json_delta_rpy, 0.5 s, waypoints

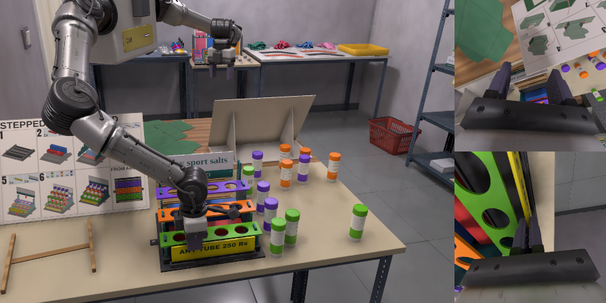R 464 -474 70, 0 0 -100, 48 -88 0, 3. L 330 188 349, 0 0 -100, 99 -13 0, 60. Base. Camera 752 -1194 695, -25 87 -42, 96 28 2

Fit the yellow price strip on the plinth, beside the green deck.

{"right": {"position": {"x": -0.6, "y": -0.1, "z": -11.9}, "rotation": {"roll": -0.4, "pitch": 0.1, "yaw": 0.5}, "grip": 0.00}, "left": {"position": {"x": 0.1, "y": 0.2, "z": 0.2}, "rotation": {"roll": 0.1, "pitch": 0.1, "yaw": 0.0}, "grip": 0.63}, "base": {"forward": 0.0, "left": -0.1, "turn_left": 0.0}}
